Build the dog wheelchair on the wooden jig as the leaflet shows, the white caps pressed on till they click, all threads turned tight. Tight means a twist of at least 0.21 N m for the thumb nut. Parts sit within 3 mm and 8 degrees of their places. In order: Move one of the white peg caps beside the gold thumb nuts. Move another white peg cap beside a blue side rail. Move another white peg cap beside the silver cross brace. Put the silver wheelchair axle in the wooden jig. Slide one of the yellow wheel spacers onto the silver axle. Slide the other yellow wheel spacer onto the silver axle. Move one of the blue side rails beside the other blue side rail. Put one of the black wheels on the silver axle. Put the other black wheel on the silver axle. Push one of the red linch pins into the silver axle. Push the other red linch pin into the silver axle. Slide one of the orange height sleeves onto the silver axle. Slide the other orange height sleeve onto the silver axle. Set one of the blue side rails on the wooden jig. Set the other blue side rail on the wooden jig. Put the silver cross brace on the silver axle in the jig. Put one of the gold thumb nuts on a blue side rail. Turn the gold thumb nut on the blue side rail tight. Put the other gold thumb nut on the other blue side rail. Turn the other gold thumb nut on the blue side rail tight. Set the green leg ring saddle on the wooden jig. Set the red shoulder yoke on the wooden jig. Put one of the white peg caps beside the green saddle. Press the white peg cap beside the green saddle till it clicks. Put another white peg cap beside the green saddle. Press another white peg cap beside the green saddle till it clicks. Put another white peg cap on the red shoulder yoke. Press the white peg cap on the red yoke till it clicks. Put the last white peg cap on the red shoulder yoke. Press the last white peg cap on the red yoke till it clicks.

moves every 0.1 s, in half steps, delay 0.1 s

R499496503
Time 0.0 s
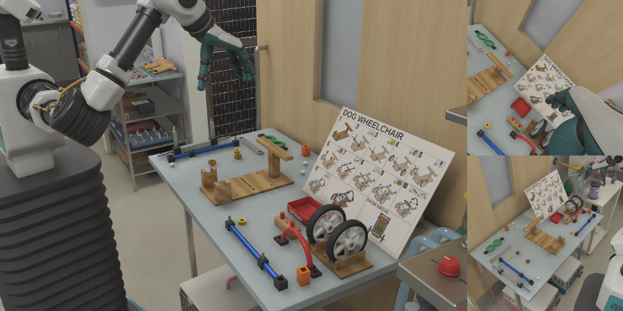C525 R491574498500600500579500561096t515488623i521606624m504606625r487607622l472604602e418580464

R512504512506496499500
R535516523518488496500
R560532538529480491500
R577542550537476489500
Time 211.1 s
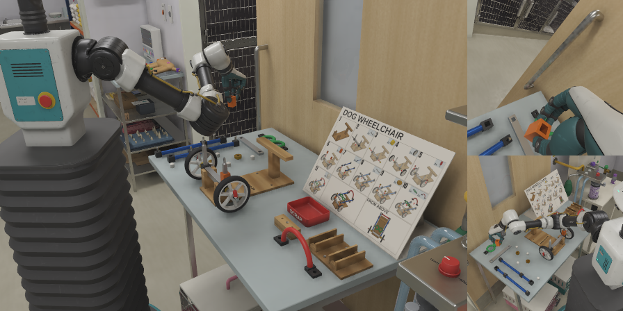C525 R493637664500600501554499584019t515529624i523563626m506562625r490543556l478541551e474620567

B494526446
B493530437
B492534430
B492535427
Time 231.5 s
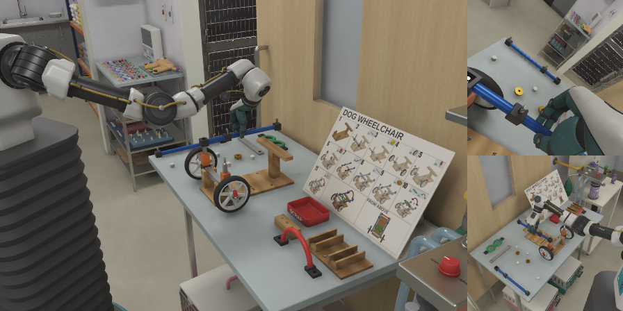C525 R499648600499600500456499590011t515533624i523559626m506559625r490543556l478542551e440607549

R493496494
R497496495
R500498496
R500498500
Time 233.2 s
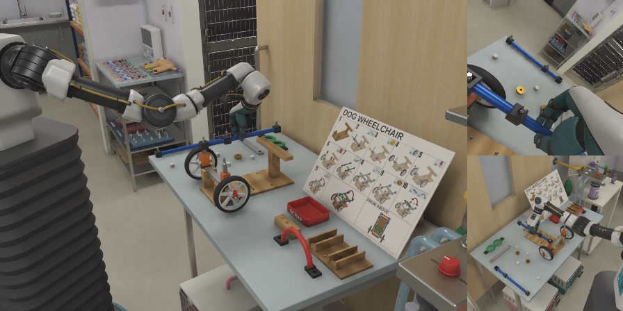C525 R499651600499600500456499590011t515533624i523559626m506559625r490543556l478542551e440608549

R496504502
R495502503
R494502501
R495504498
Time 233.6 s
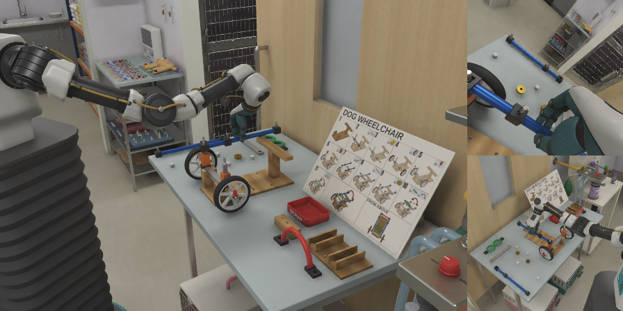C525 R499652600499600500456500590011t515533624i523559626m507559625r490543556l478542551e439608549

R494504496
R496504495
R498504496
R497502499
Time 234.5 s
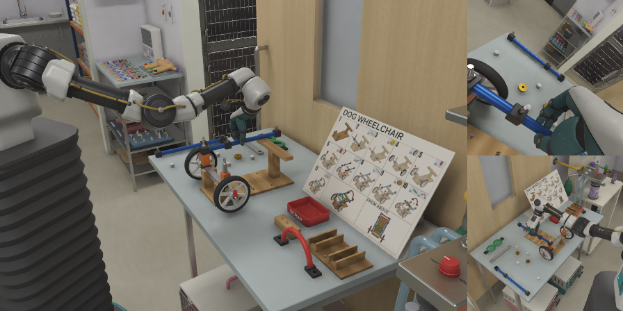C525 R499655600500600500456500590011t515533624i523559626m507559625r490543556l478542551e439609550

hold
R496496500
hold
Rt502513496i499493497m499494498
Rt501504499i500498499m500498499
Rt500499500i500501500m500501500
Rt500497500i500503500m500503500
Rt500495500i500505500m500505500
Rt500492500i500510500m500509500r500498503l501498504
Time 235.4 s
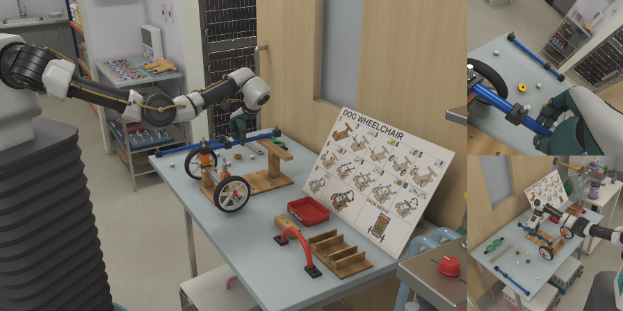C525 R499655600499600500456500590016t515530624i523561625m506561625r490543556l478542551e439609550

Rt500494500i500508500r500499503l500499503
Rt500497500i500504500r500498507l501498506
Rm500501500r500500504l500499503
Rr500500504l500500502
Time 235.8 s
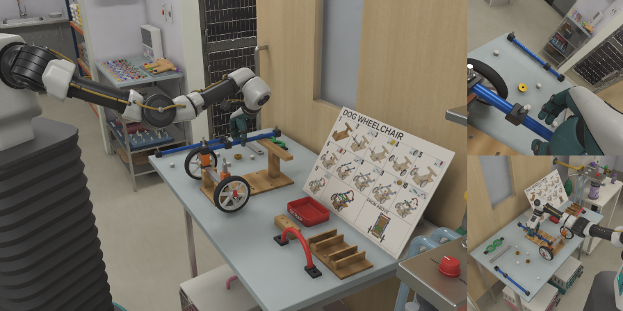C525 R499655600499600500456499590030t515524624i523569625m506569625r490541562l478539556e439609550

Rr500500502l500500502
Rr500500502
Rr500500502
Rl501500502
Rr500499501
Rr500499501
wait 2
R496476500
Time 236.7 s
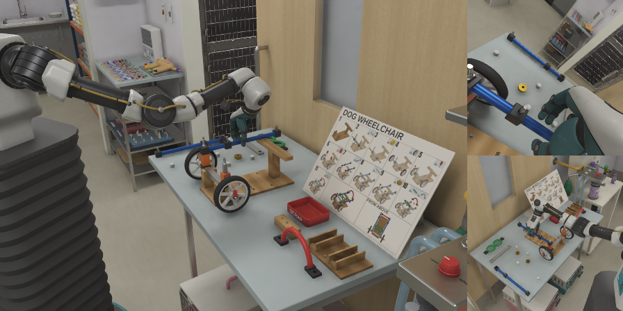C525 R499655600499600500456500590030t515524625i523569625m506569625r490540566l479539559e439609550

R496456500
R496444497
R495450498
R495466498
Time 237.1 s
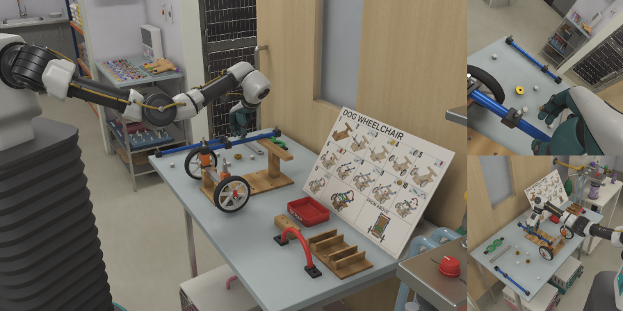C525 R499649600500600500456500590030t515524625i523569625m506569625r490540566l479539559e440608549

hold
hold
hold
R477486508500498500500t500498500i501503500m500503500
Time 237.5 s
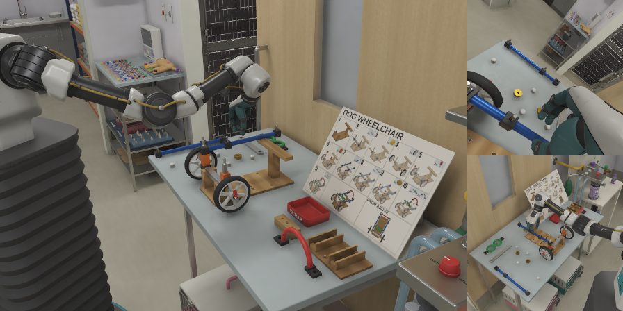C525 R499645600500600500456500590030t515524625i523569625m506569625r490540566l479539559e440607548

R454478520500494500500
R424476532500492500500t500498500
R404478541500490500500i500501500
R393480546500490500500
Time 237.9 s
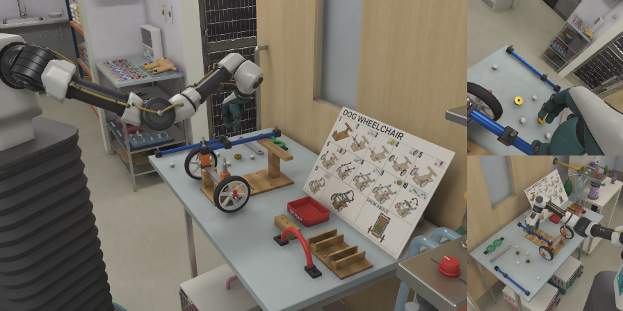C525 R491642604500600500453500588034t515523625i524571625m506572625r490540566l479539559e438611545

R393480546500490500500
R393486546501490502500
R393490546501488502500
R393500546501488502500
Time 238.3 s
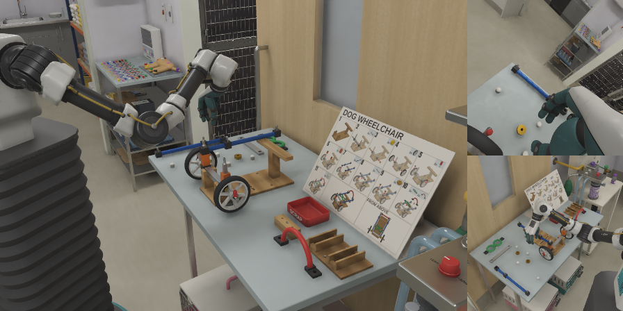C525 R467639614500600500446500584035t515522624i524572625m506572625r490540566l479539559e430623545

R394508548500490500500
R397522544500490500500
R402534542500490500500
R410554538500492500500
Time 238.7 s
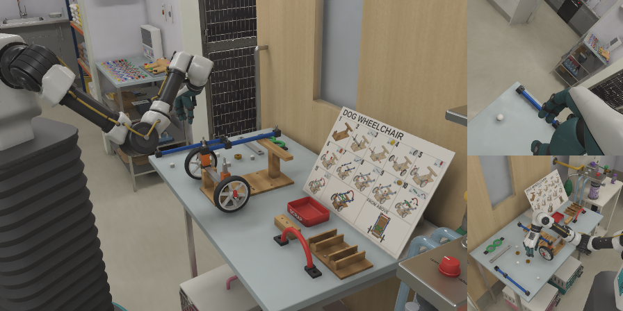C525 R449641622500600500441500581035t515522624i524572625m506572625r490540566l479539559e422630551

R420570536500492500500
R434584529500492500500
R449590522
R465584514500498500500
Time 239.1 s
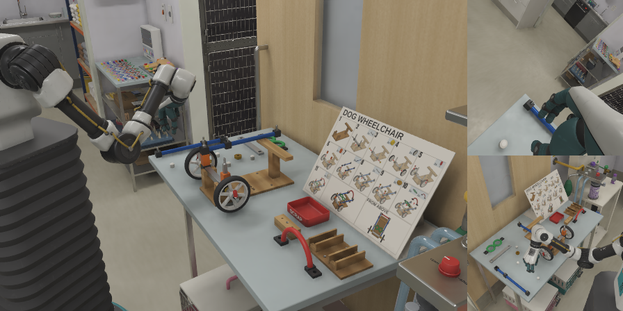C525 R433655630500600500436500577035t515522624i524572625m506572625r490540566l479539559e405640559

R477570508500498500500
R488548503
R494532501
R498514501
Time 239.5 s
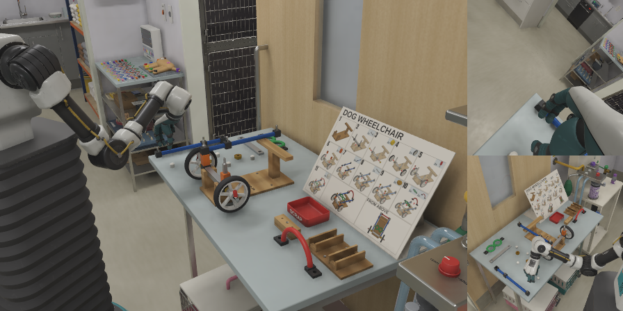C525 R428670632499600500435500576035t515522624i524572625m506572625r490540566l479539559e396644559

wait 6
R498496501
hold
hold
hold
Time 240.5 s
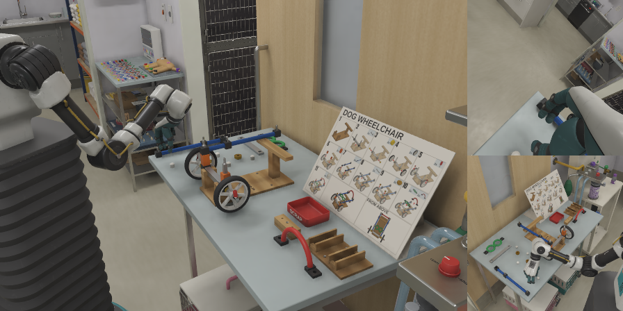C525 R428672632500600500435500576035t515522624i524572625m506572625r490540566l479539559e396644559

B502501499
B508506494
B516512487
B525518481
B533523476
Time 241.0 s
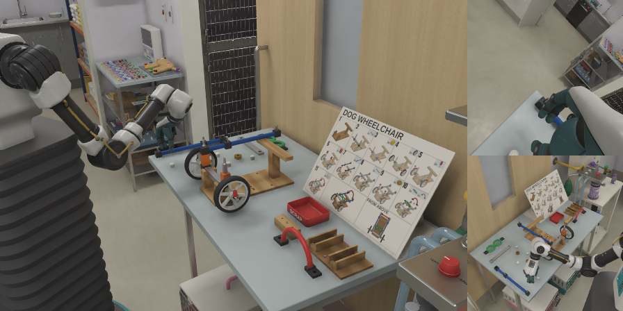C525 R429672633500600500436499577035t515522624i524572625m506572625r490540566l479539559e395644562

B539527471
B543529467
B546531465
B546532465
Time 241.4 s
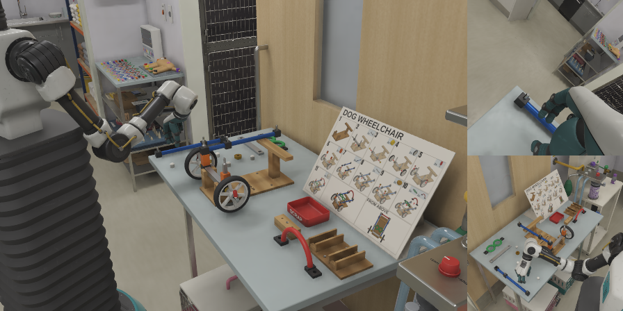C525 R435672645500600500443500582035t515522624i524572625m506572625r490540566l479539559e396644576

B546531466
B543529468
B539527470
B533523475
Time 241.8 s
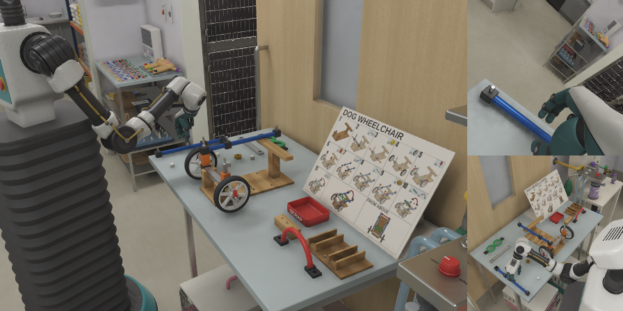C525 R444672657500600500452500588035t515522624i524572625m506572625r490540566l479539559e398644592

B526518480
B518512486
B509506493
R497496495
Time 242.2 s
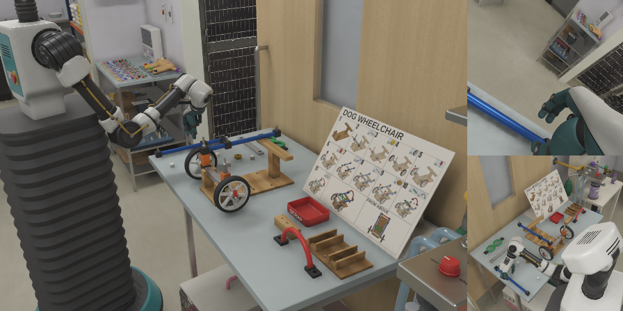C525 R451672665500600500458500591035t515522624i524572625m506572625r490540566l479539559e400644602

hold
hold
hold
hold
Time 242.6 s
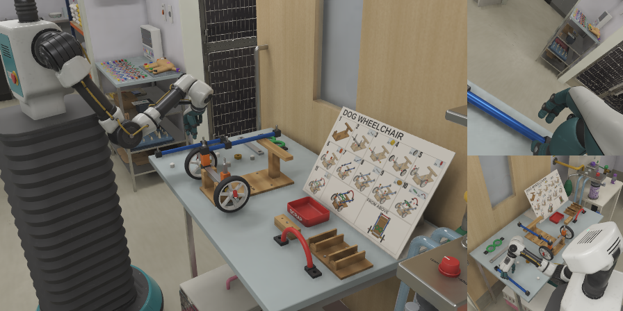C525 R451672663500600500458500591035t515522624i524572625m506572625r490540566l479539559e400644602

hold
hold
hold
hold
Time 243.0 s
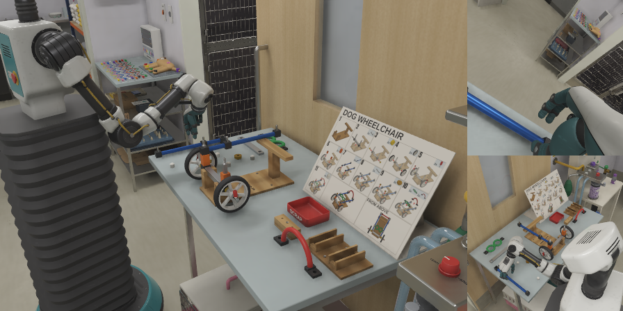C525 R451672664499600500458500591035t515522624i524572625m506572625r490540566l479539559e400644603

R493496499
R491498500499498498500
R492498502
hold
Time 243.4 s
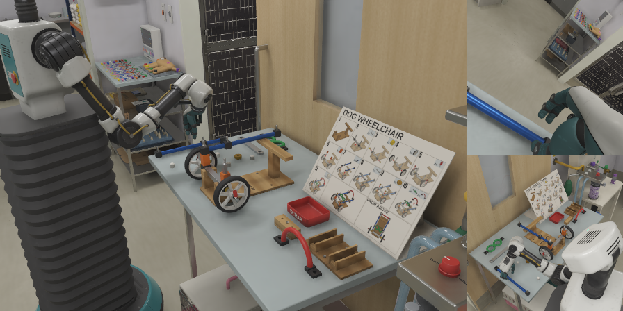C525 R450672664500600500457500590035t515522624i524572625m506572625r490540566l479539559e399644603

hold
hold
R497518499
R497538499
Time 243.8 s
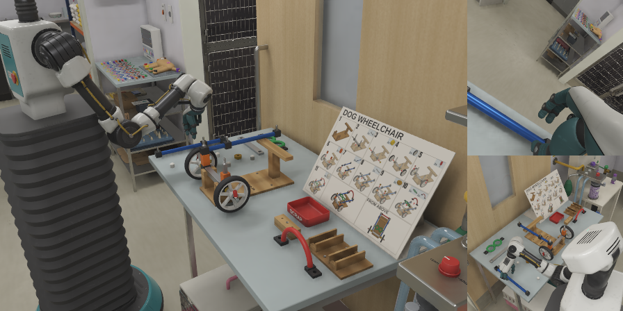C525 R450673664500600500457500590035t515522624i524572625m506572625r490540566l479539559e399644603

R496548500
R496544502
R498536501
R498524501502500499500
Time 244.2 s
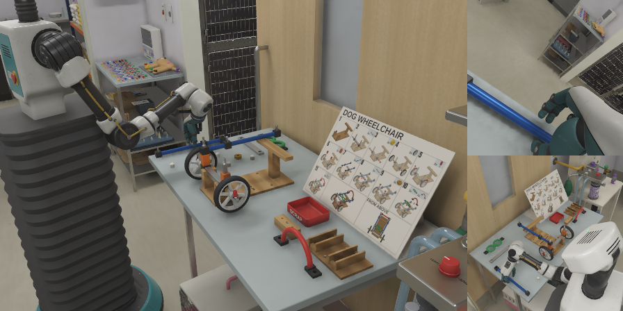C525 R450683664500600500457500590035t515522624i524572625m506572625r490540566l479539559e397645603

R497512499
hold
R498498501500500500500
R498496501t500506500i500495500m500495500
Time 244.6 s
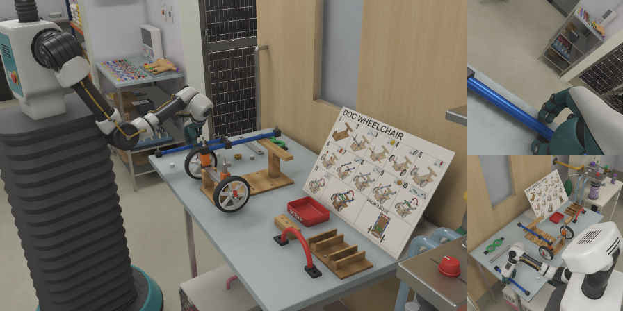C525 R450685664500600500457500590035t515522624i524572625m506572625r490540566l479539559e397645602

hold
Ri500495500m500495500
Rt500505500i500495500m500495500
Rt500504500i500495500m500495500
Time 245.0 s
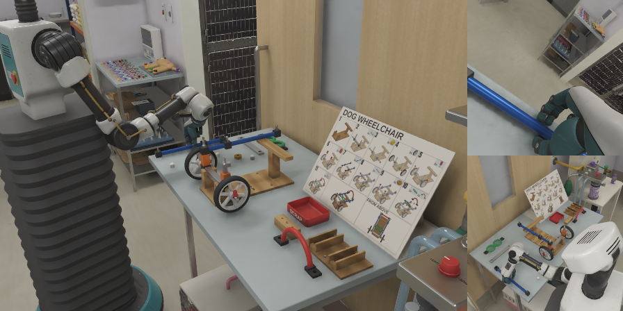C525 R450685664500600500457500590024t515528624i524566625m506567625r490540566l479539559e397645602

Rt500504500i500495500m500495500
Rt500505500i500494500m500494500
Rt500505500i500494500m500494500
Rt500500499i500498500m500497500
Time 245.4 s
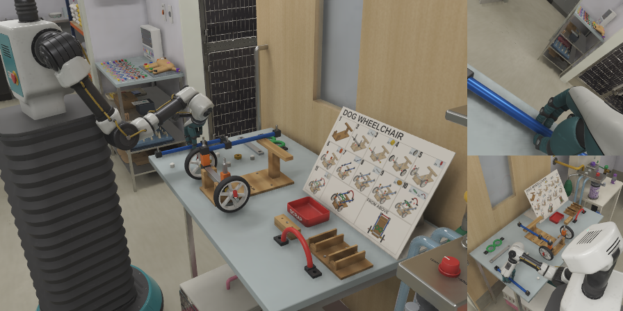C525 R450685664500600500457500590014t515532625i524561626m506561626r490540566l479539559e397645602

Rt501507497i499497498m500498498r500500499
Rt501514495i498495497m499495496r500500497l500500497
Rt502519494i498492497m499493496
R496494502r500500497l501500497
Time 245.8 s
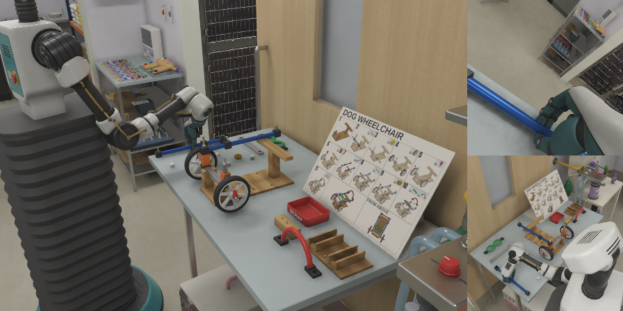C525 R450685664500600500457500590012t515533624i523560625m506560625r490540564l479539558e397645602

R496486502r500500497l501501498
R498476501l501501498
R498464501t501516495r500500497l500500498
R498456501r500500497l500500498
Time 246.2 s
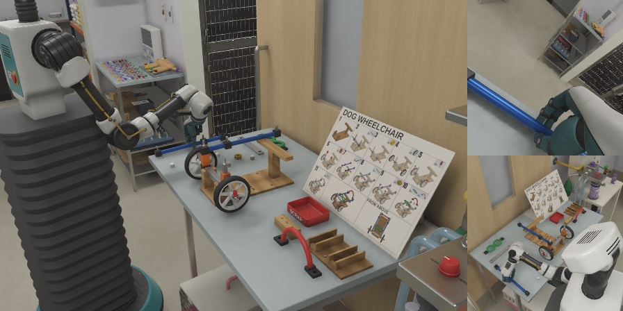C525 R450682664500600500457500590011t515534624i523560625m506560625r490540561l479540555e397645602

R497466499
R498482501r500501497l500501498
hold
hold
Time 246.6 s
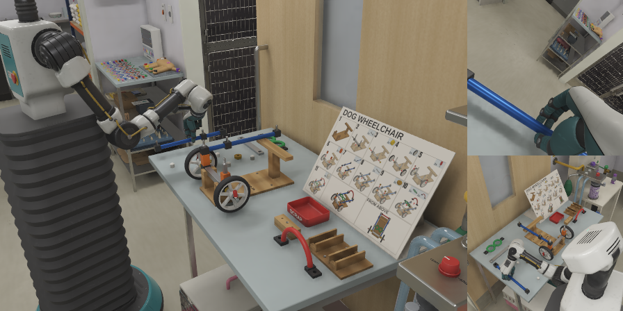C525 R450677664500600500457500590011t515534624i523560625m506560625r490541557l478541552e398645602

Rr500501499l500501499
R497492499
R499470498500502500500
R501444493500506500500r499501499l500500499
R508416485500514500500
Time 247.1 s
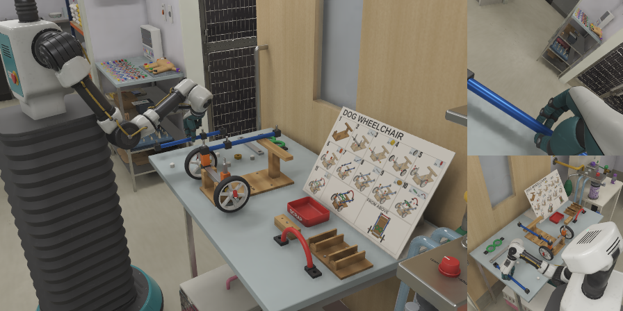C525 R450676664500600500457500590011t515534624i523560625m506560625r490542557l478542551e398645602

R515400471500524500500
R523400460500534500500
R525414455500540500500
R527430454500540500500
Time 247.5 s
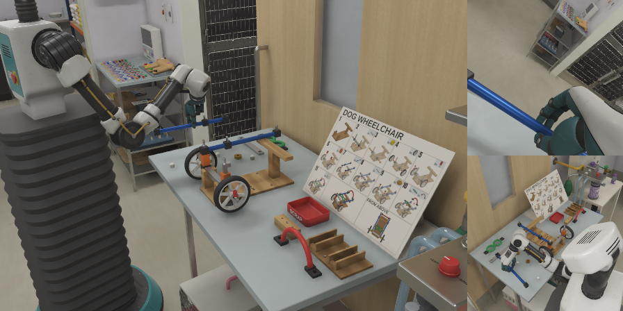C525 R454656658500600500475500597011t515534624i523560625m506560625r490542556l478542551e406642592

R527440454502540499500
R528450456503540501500
R528458456501542502500
R528464456500542500500
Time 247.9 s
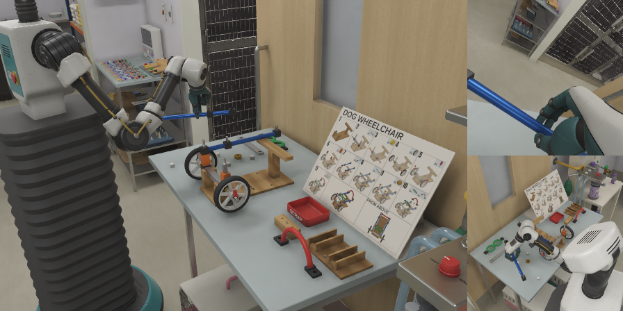C525 R459646649501600501500499600011t515534624i523560625m506560625r490542556l478542551e411639581

R528468456500542500500
R526472457500540500500
R528474456502540499500
R528478456502540499500
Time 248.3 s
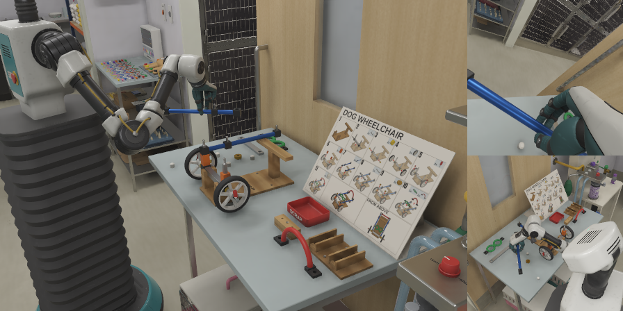C525 R465640640500600501529499596011t515534624i523560625m506560625r490542556l478542551e415634566

R527482454500540500500
R528484456500540500500
R528486456499542498500
R528488456499542498500
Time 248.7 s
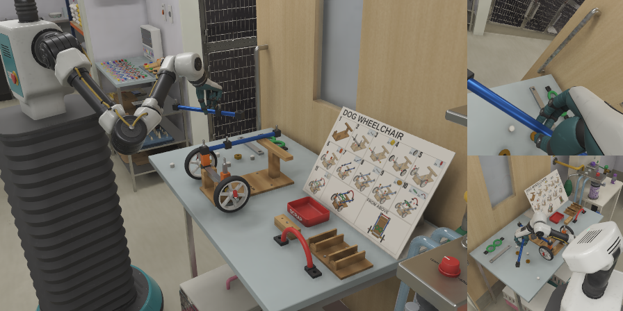C525 R472637631501600502554498584011t515534624i523560625m506560625r490542556l478542551e417625552

R528490456500542500500
R529492458502540499500
R529494458502540499500
R528494456500540500500
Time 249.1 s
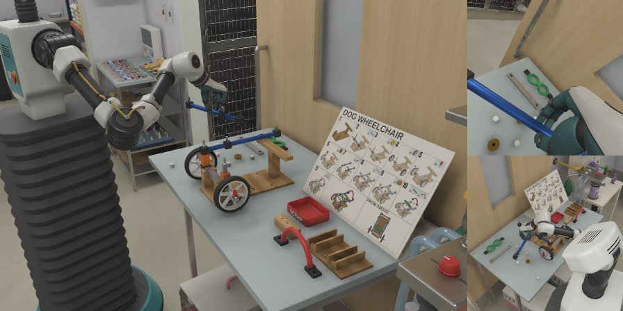C525 R478635621502600502576497565011t515534624i523560625m506560625r490542556l478542551e417616541

R528494456500540500500
R529496458499542498500
R529498458500542500500
R529500458500540500500
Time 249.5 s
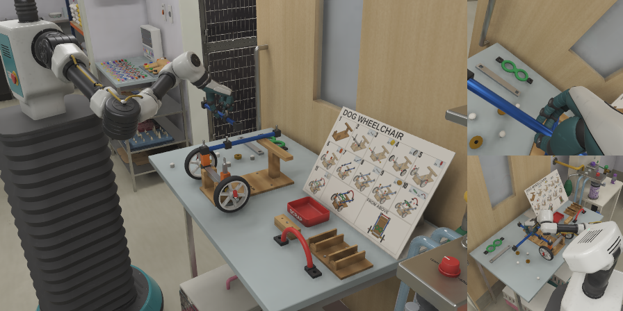C525 R484635611503600502593497537011t515534624i523560625m506560625r490542556l478542551e418604533

R530498457500540500500
R529500458500542500500
R529500458500542500500
R529502458500540500500
